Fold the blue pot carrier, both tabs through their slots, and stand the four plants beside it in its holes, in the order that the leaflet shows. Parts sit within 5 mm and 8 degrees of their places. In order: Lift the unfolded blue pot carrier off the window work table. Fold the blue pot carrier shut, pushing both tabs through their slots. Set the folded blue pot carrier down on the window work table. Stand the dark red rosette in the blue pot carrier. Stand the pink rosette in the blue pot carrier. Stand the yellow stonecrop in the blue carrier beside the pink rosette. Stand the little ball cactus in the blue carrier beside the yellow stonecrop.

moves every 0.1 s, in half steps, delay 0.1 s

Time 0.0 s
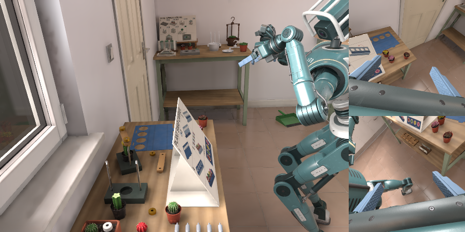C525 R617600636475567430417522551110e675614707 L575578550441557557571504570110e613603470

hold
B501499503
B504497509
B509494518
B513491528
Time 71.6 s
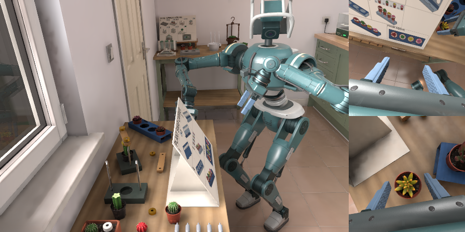C525 R500668564479586454408500540069e504605663 L564620520450587501503500600075e653603490

hold
hold
hold
R500500500500500500497
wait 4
R500474500
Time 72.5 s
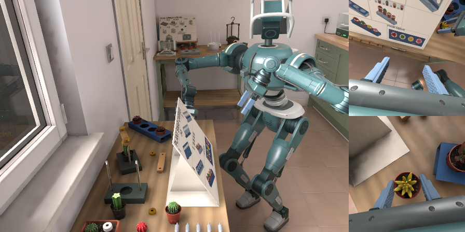C525 R500668564479586454408500540054e504605663 L564620520450587501503500600075e653603490

R498448500
R495434505500502500500
R490438512500506500500
R480456523500514500500
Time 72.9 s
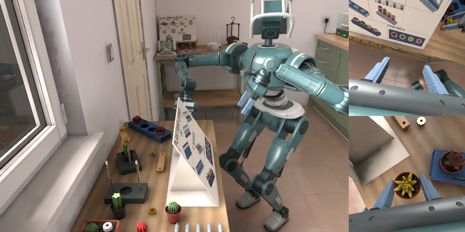C525 R499657565479586454409500541054e504601664 L564620520450587501503500600075e653603490

R470480533500520500500
R453488545500530500500e502486530
R434486555500542500500
R424484555500548500500
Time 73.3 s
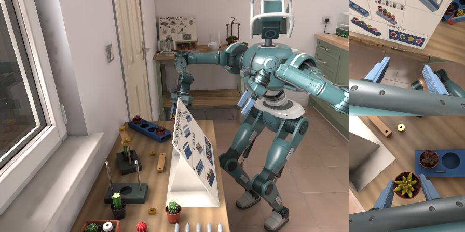C525 R490652573471586459419500558054e504597670 L564620520450587501503500600075e653603490

R415484553500552500500
R410490546500554502500
R407498541500554502500
R406508537500552500500
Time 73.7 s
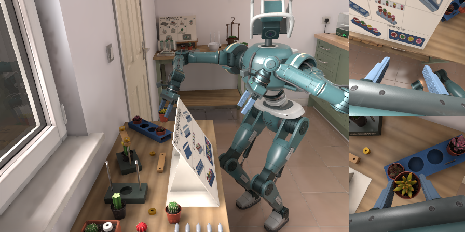C525 R472649585457586474448500585054e504596674 L564620520450587501503500600075e653603490

R406514537500552500500
R415514533500546502500e498500470
R425512531502542502500
R445508522500530502500
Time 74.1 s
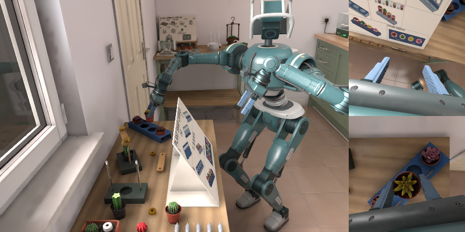C525 R450652593450587493487500599054e504597667 L564620520450587501503500600075e653604490

R466504514500518500500
R485502505500508500500 L500500500
hold
R502500500
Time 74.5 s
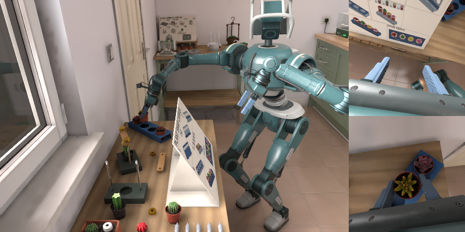C525 R445653595450587498496500600054e504598665 L564620520450587501503500600075e653604490

hold
R500502500
R498524500500502500500
R498546500500506500500
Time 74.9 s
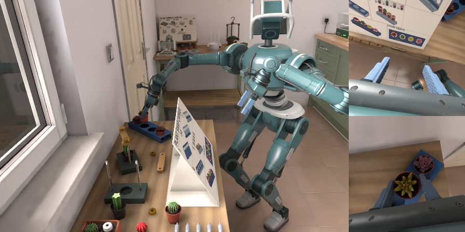C525 R445655595450587498496500600054e504599664 L564620520450587501503500600075e653604490

R500552500
R502550500
R500538500
R500526500500500500508
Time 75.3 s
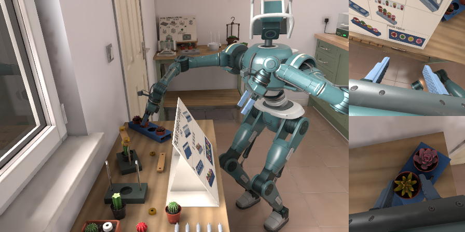C525 R445666595450587499498500600054e504604663 L564620520450587501503500600075e653604490

R500512500
hold
hold
R502496500
R512474499
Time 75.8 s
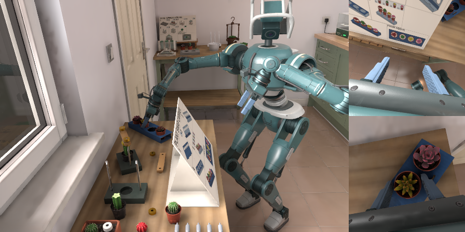C525 R445668595450587499498500600062e504604662 L564620520450587501503500600075e653604490

R522446499
R527424502
R529414504500498500513e501456522
R536426506500490500500e503458534
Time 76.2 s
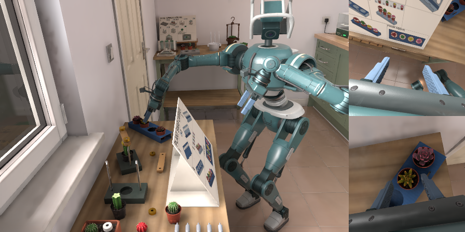C525 R449657595450586499498500600062e504600665 L564620520450587501503500600075e653604490

R548450512500480500500
R564472523502468500500
R582482529500456498500
R593488533500448498500
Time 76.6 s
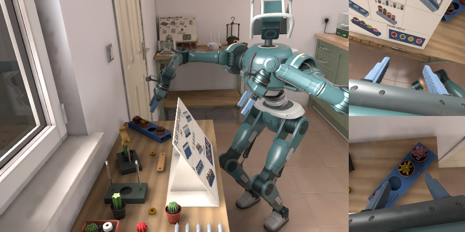C525 R460645598450586492483500599075e505593676 L564620520450587501503500600075e653604490

R598490534500446498500
R599490534502446498500
R599490534502446498500
R593492531500450498500
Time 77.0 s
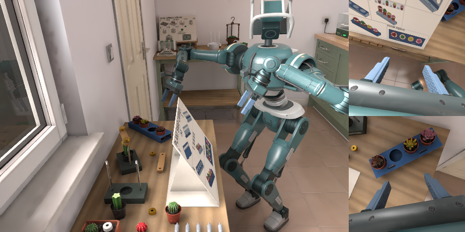C525 R484642607459586471442500581075e513594700 L564620520450587501503500600075e653604490

R580492528500456498500
R555494519500470498500
R533498509500482500500e515496523
R515500505
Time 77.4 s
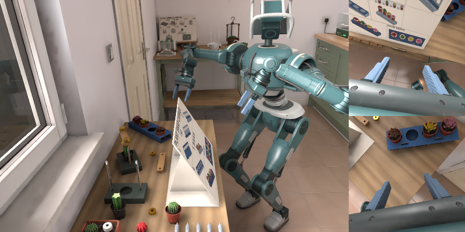C525 R499640612469586460421500562075e519595709 L564620520450587501503500600075e653603490

hold
hold
hold
B500501499
B502504497
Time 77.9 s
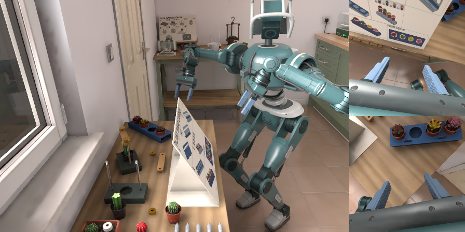C525 R500640612469586460420500560075e519595709 L564620520450587501503500600075e653603490

B503507494
B505511491
B507516487
B509519484
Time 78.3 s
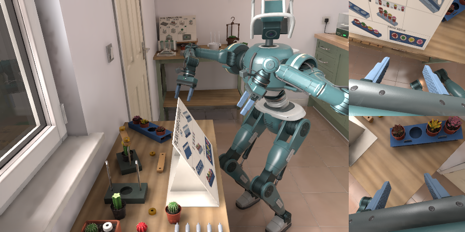C525 R501640611468586460422500562075e522595707 L562620518450587502505500600075e650603484

B510522482
B511526480
B512528477
B514530475
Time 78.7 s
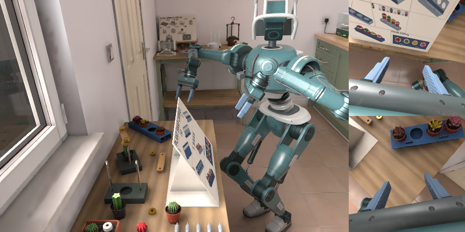C525 R502640607466586462425500566075e530595701 L558620510450587505511500599075e643603471

B515533473
B516534472
B517536470
B517537470
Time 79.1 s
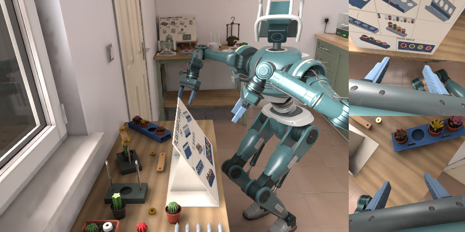C525 R503640601463586465431500573075e539595693 L551620500451587510519500598075e632603453

B517537469
B517537469
B517536470
B517536471
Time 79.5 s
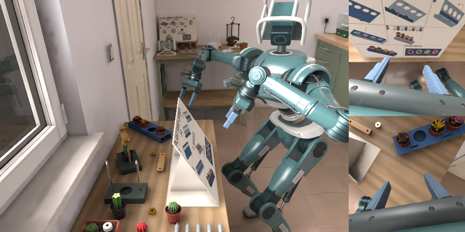C525 R504640595460586469438500578075e546595685 L543620491452587514528500596075e622603440

B516535472
B515533472
B514531474
B513529476
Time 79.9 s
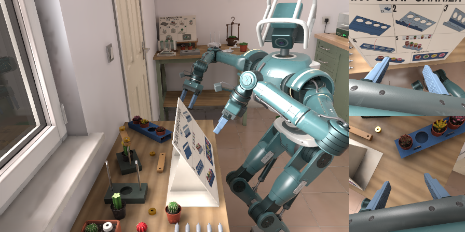C525 R504640589458586472445500583075e554595675 L534620481453587518536500593075e608603424

B512526478
B510523481
B509520484
B507517487
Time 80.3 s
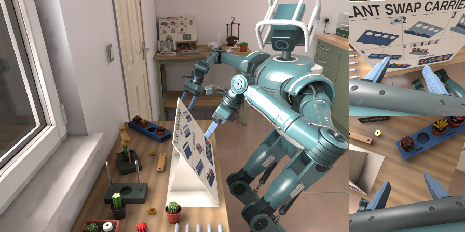C525 R504640584456586476451500587075e561595665 L525620474455587521543500590075e594603410

B506513490
B504509492
B502505495
hold
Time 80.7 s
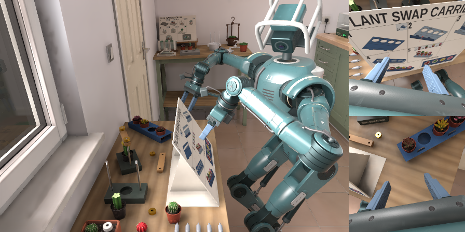C525 R504640582455586477454500589075e563595662 L522620472456587523545500589075e590603406

hold
hold
hold
L506508475502504499500
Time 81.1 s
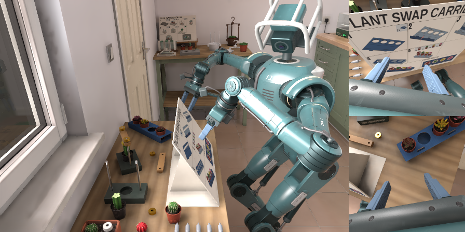C525 R504640582455586477454500589075e563595662 L522620472455587523546500589075e590603406

L511516449503508500500
L509520427504510499500
L504524414503512498500
L489528407500516500500
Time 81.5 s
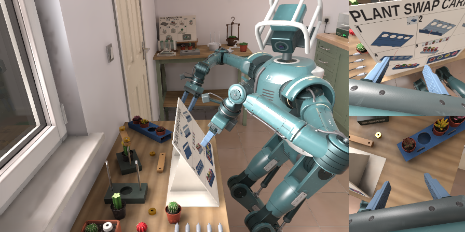C525 R504640582455586477454500589075e563595662 L524623460458586527551498586075e606602403

L479530408498516501500
L470534412498516501500
L465538416498518501500
L461544424497518502500
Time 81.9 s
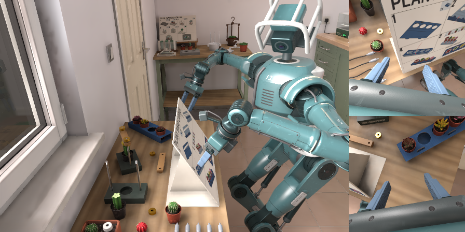C525 R504640582455586477454500589075e563595662 L518630440461586532561498579075e609603402

L456552427496518501500
L453560440496520501500
L447566455497520502500
L438568475500518503500
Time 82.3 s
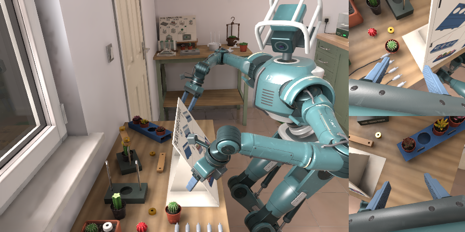C525 R504640582455586477454500589075e563595662 L508642425466587536572500569075e600609404

L434564493501516502500
L444548503501512502500
L461530508
L479514506498502501500
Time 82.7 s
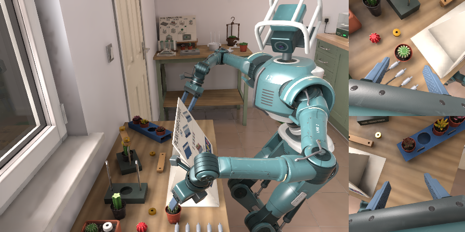C525 R504640582455586477454500589075e563595662 L496654423469586541579499561075e587615409

hold
L498498501
L498498501500500500500
hold
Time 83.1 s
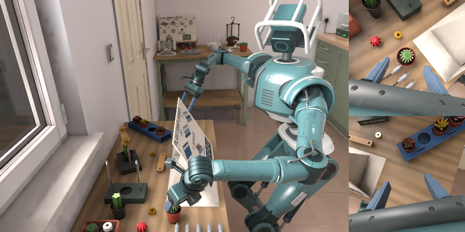C525 R504640582455586477454500589075e563595662 L494655424469586541580500561075e586615410

L500500500
L498504501
L493520508
L488536514
